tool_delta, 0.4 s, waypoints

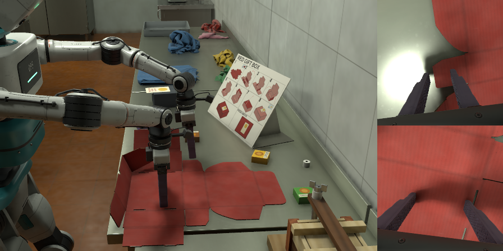R -86 736 1166, 1 100 0, 10 0 -100, 104. L 8 709 1395, 10 99 -9, 3 -9 -100, 44. Base. Camera 750, 0 40 92, 100 1 0

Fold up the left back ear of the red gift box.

R494493527500499499501 L499498531501500500500 B500500500
